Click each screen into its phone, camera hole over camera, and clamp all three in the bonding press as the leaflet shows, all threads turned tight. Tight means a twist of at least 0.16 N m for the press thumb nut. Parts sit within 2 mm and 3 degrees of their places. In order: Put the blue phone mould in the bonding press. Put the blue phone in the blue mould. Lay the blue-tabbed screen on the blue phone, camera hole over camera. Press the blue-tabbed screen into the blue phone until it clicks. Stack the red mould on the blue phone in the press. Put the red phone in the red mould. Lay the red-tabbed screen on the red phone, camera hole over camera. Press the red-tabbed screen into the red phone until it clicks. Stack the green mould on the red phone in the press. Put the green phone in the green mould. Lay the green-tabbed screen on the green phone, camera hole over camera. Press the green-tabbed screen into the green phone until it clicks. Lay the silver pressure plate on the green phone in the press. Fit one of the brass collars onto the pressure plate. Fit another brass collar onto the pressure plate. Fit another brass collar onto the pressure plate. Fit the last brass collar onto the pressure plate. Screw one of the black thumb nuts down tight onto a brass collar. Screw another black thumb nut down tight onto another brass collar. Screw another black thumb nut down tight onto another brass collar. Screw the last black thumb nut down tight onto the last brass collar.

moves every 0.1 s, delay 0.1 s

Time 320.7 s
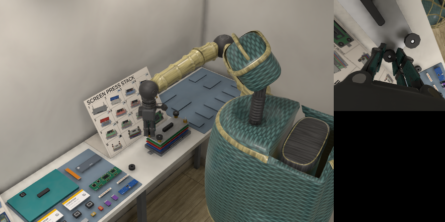C536 R484798622500600500493500400028e575726699

hold
R500499499500512500500e501503501
R500499499500526500500
R500499499500538500500
R500499499500547500500e499498499
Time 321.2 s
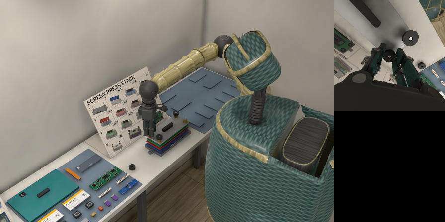C536 R484798622500600500474500403028e575726700

R500499499500551500500
R499499499501551500500e499499500
R499499499501551500500
R499499499501552500500e499500500
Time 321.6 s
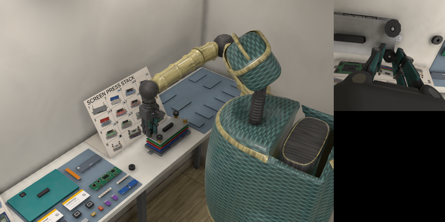C536 R484798622500600500416500446028e575726699

R499499499501552500500
R499499499500552500500
R499499499500552500500e500499500
R498499499501552500500
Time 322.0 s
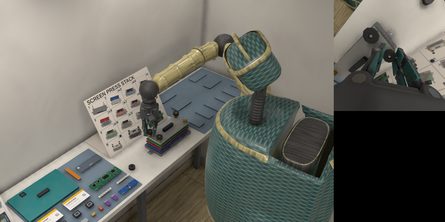C536 R484798622500600500405500530028e576725699

R498499499501552500500
R498499499501552500500e499499500
R498499499501552500500
R498499500501551501500
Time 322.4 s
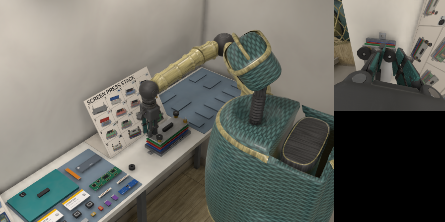C536 R484798622501600500445500584028e575724699

R498499500501551501500e500499500
R498499500501552501500
R498499500501552501500
R498499500501552500500e500497500
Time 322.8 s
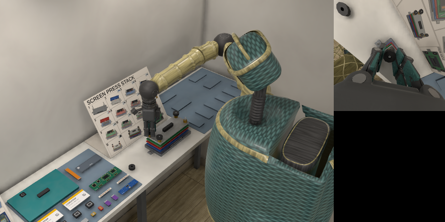C536 R484798622500600499519501598028e575724699

R498499500502552500500
R498499501502550500500e497499499
R498499501501542500500
R499499501501532500500
